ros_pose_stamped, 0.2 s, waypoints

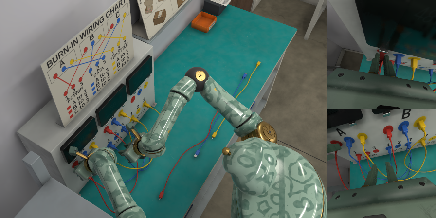R 612 -150 200, 62 -24 -74, -35 -94 1, 25. L 757 -47 201, 61 -22 -76, -34 -94 0, 14. Base. Camera 323 529 1369, 12 -61 -78, -98 -20 0
right_pose: {position: {x: 0.6123, y: -0.1497, z: 0.2002}, orientation: {x: 0.918, y: -0.166, z: 0.352, w: 0.068}}
right_gripper: {position: 0.0247}
left_pose: {position: {x: 0.7575, y: -0.0471, z: 0.2010}, orientation: {x: 0.924, y: -0.163, z: 0.340, w: 0.060}}
left_gripper: {position: 0.0137}
base: {forward: 0.0000, left: 0.0000, turn_left: 0.000}

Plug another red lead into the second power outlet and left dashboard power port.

right_pose: {position: {x: 0.6146, y: -0.1513, z: 0.1982}, orientation: {x: 0.917, y: -0.173, z: 0.352, w: 0.069}}
left_pose: {position: {x: 0.7553, y: -0.0460, z: 0.1990}, orientation: {x: 0.919, y: -0.161, z: 0.355, w: 0.062}}
left_gripper: {position: 0.0259}
base: {forward: 0.0008, left: -0.0004, turn_left: -0.002}
